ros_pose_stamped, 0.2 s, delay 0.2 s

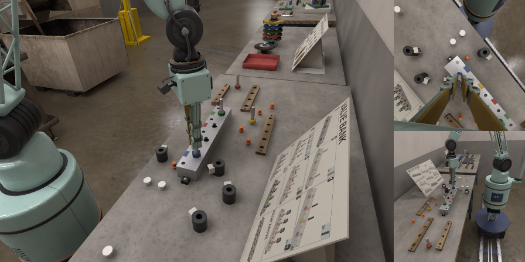R 283 -456 119, 0 0 -100, 74 68 0, 14. Base. Camera -244 -726 582, 73 36 -59, 40 -92 -7
pose: {position: {x: 0.2825, y: -0.4564, z: 0.1187}, orientation: {x: 0.403, y: 0.915, z: -0.001, w: 0.001}}
gripper: {position: 0.0137}
base: {forward: 0.0000, left: 0.0000, turn_left: 0.000}

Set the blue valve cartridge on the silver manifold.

pose: {position: {x: 0.2825, y: -0.4564, z: 0.1187}, orientation: {x: 0.389, y: 0.921, z: -0.001, w: 0.001}}
gripper: {position: 0.0252}
base: {forward: 0.0001, left: 0.0000, turn_left: 0.000}
